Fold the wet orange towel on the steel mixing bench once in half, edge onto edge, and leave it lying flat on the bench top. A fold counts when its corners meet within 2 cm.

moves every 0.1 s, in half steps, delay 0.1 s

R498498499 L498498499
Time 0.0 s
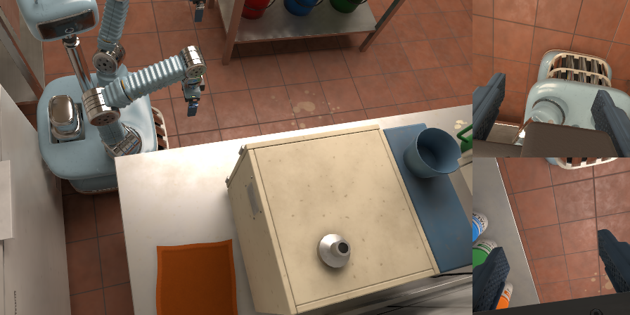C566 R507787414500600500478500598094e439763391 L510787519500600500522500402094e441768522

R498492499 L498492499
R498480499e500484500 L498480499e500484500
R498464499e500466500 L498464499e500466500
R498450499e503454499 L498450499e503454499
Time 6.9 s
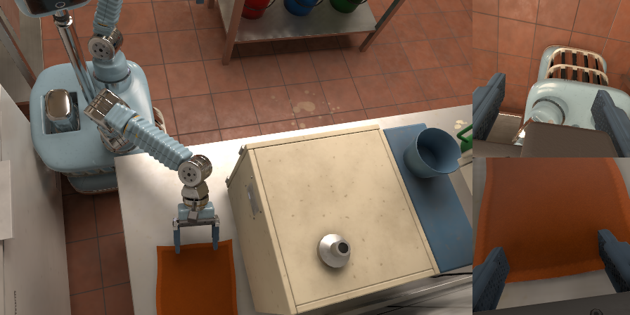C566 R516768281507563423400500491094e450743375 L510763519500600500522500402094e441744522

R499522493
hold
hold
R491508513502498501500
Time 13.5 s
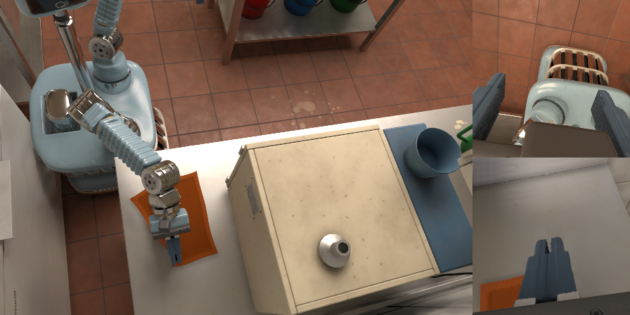C566 R503753274521557421403500475003e438743376 L510763519500600500522500402094e441744522

hold
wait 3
R496496503
hold
hold
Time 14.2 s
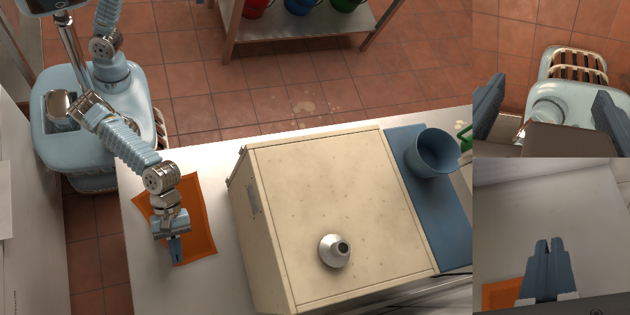C566 R503753274521557421403500475003e437743376 L510763519500600500522500402094e441744522

hold
R516498504
R532500508
R551508511
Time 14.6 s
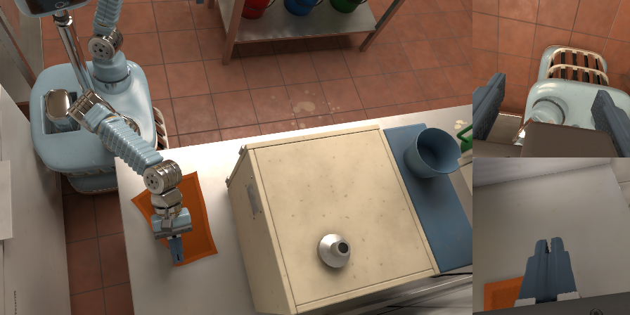C566 R506753275521557421403500475003e439743375 L510763519500600500522500402094e441744522

R558516515
R562528515
R559536513
R554542513
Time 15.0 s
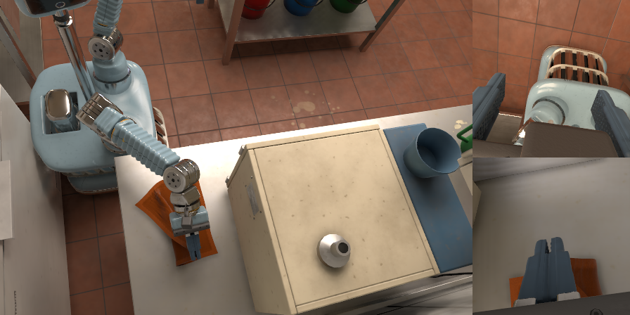C566 R518758278521557421403500475003e445743373 L510763519500600500522500402094e441744522

R548542512
R536536510
R524528506500500500532
hold
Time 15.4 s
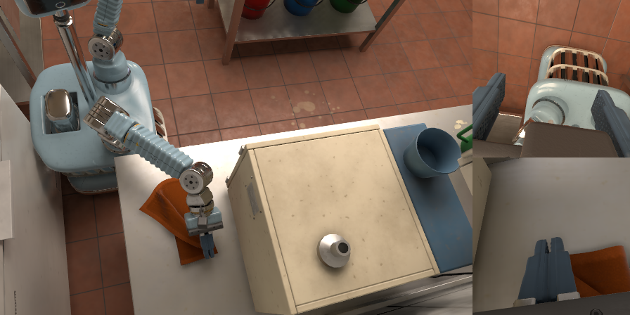C566 R525766279521557421403500475003e448744372 L510763519500600500522500402094e441744522

R503502504
hold
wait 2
R497494501
R497480501
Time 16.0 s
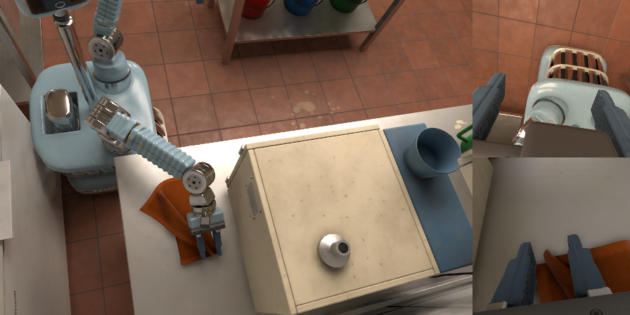C566 R526767280521557421403500475035e449744371 L510763519500600500522500402094e441744522

R497460505
R487436516500498500500
R472426531502496501500
R448432547502494501500
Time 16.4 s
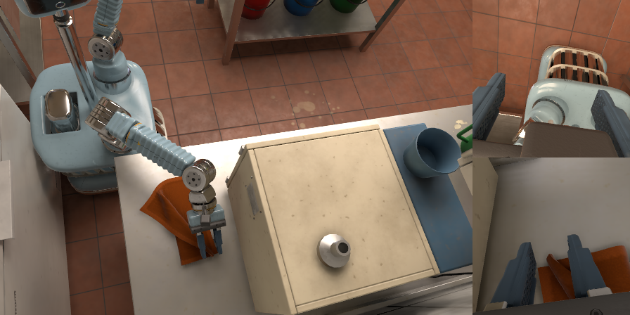C566 R526761281521558421403500474035e449744371 L510763519500600500522500402094e441744522

R428450561504492502500e430488542
R416472568504490500500
R412488571504490500500
R409500572504490502500
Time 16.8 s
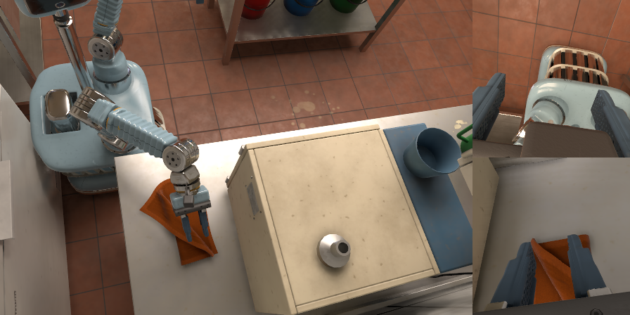C566 R513751292525559423405500469035e436742379 L510763519500600500522500402094e441744522

R412504571504490502500
R412506571505488503500
R412506571505488503500
R411508573505488503500
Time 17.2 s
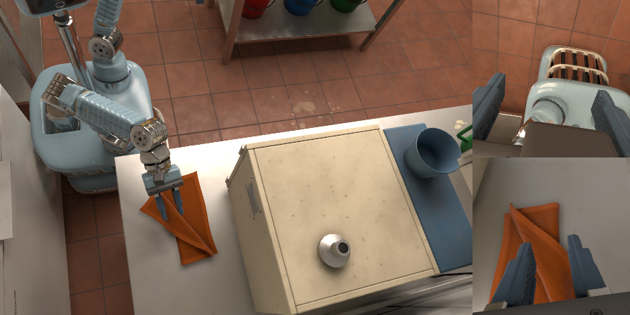C566 R496752306530561426407500462035e415744389 L510763519500600500522500402094e441744522

R413508574504490500500
R414510572504490500500e416546541
R418510567504490502500e425546539
R433508553504490502500e442540528
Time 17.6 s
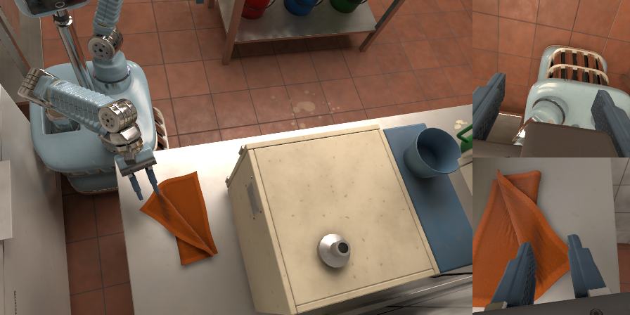C566 R479753320535562430411500455035e397753397 L510763519500600500522500402094e441745522

R451506540504492502500
R473504522
hold
hold
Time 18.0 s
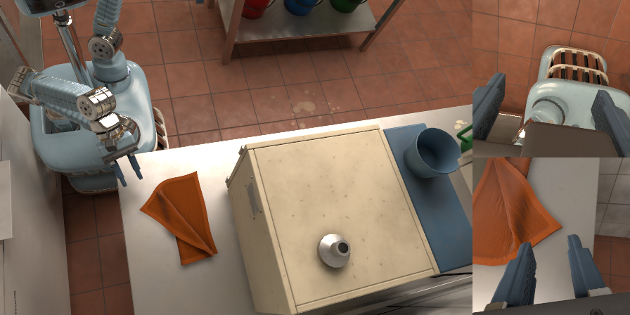C566 R469755329538564433413500450035e387760402 L510763519500600500522500402094e441744522

R500498500
hold
hold
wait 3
R508502486500494500500
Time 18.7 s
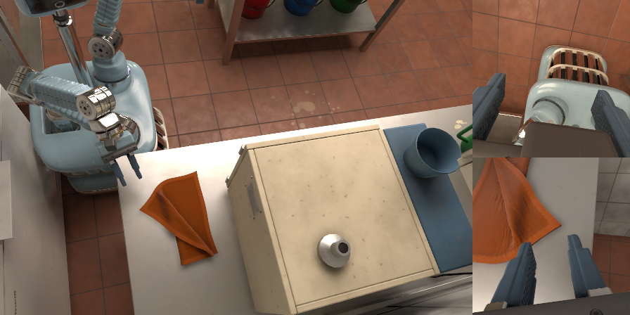C566 R469755329538564433413500451035e387759402 L510763519500600500522500402094e441744522

R515508472500486500500
R524514456500478500500
R528520447500474500500
R531528442500470500500
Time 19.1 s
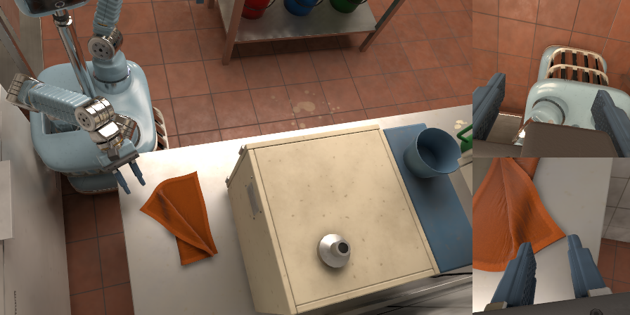C566 R473758321546564439420500440035e387760392 L510763519500600500522500402094e441744522

R530536444500470500500e489526419
R525544454500476500500e485536422
R519548465500482500500e485536440
R511542479498490499500e484534457
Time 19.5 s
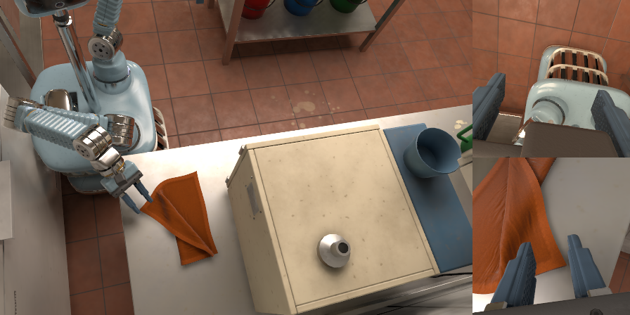C566 R479767312556565448432500427035e385766377 L510763519500600500522500402094e441745522

R505532491499494497500e484530466
R504516505e490518481
R508504511500500500500e498502495
R509504512
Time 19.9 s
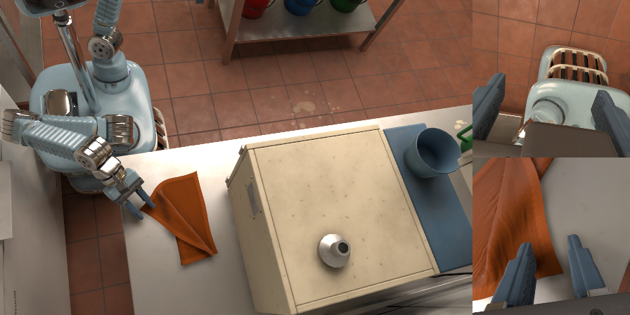C566 R480771311558564449434501425035e383770373 L510763519500600500522500402094e441744522

R506504506501500503465
hold
R500504500
hold
